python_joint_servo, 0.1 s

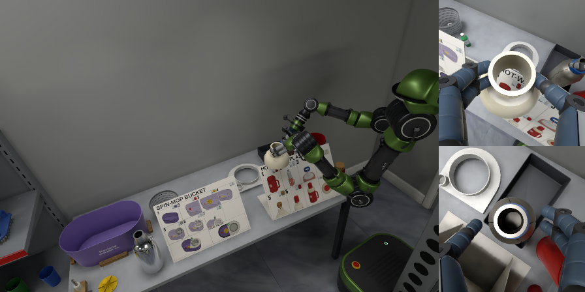R joints -34 45 57 38 -74 83, 668 253 259, 43 23 -87, 49 -87 1, 80, tips 0 -50 145, 12 47 147, -12 47 147. L joints 51 10 135 65 -109 81, 476 463 404, 73 23 -65, 30 -95 -1, 49, tips 0 33 144, 12 -33 146, -12 -33 146. Torso joints 633. Base. Camera -332 1090 1205, 74 -31 -60, -47 -87 -14
right.servo_j([-0.601, 0.790, 1.003, 0.669, -1.296, 1.455])
right.gripper.move(0.080)
right.move_thumb(0.000, -0.050, 0.145)
right.move_index(0.012, 0.047, 0.147)
right.move_middle(-0.012, 0.047, 0.147)
left.servo_j([0.886, 0.174, 2.355, 1.135, -1.906, 1.416])
left.gripper.move(0.049)
left.move_thumb(0.000, 0.033, 0.144)
left.move_index(0.012, -0.033, 0.146)
left.move_middle(-0.012, -0.033, 0.146)
torso.move(0.633)
base.move(0.000, 0.000, 0.000)

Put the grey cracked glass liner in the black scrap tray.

right.servo_j([-0.612, 0.738, 1.186, 0.638, -1.376, 1.540])
right.gripper.move(0.097)
right.move_thumb(0.000, -0.058, 0.145)
right.move_index(0.012, 0.056, 0.147)
right.move_middle(-0.012, 0.056, 0.147)
left.servo_j([0.887, 0.174, 2.356, 1.136, -1.907, 1.417])
left.gripper.move(0.035)
left.move_thumb(0.000, 0.000, 0.133)
left.move_index(0.012, -0.004, 0.136)
left.move_middle(-0.012, -0.005, 0.137)
